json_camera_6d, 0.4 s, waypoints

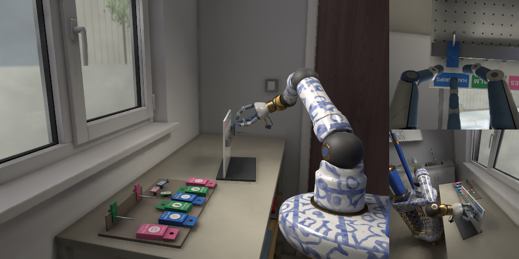R 218 -49 1548, -89 37 26, -35 -22 -91, 31, tips 0 -32 147, 26 12 144, -9 5 147. Base. Camera 1351, -2 -98 -21
{"arm": {"position": [0.218, -0.049, 1.548], "rotation": [0.280, 0.902, -0.328, -0.354, -0.221, -0.909], "gripper": 0.031, "thumb": [0.000, -0.032, 0.147], "index": [0.026, 0.012, 0.144], "middle": [-0.009, 0.005, 0.147]}, "base": [0.000, 0.000, 0.000]}

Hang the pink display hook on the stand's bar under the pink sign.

{"arm": {"position": [0.263, -0.054, 1.464], "rotation": [0.351, 0.890, -0.290, -0.219, -0.223, -0.950], "gripper": 0.033, "thumb": [0.000, -0.033, 0.147], "index": [0.028, 0.016, 0.146], "middle": [-0.009, 0.005, 0.147]}, "base": [0.000, 0.000, 0.000]}
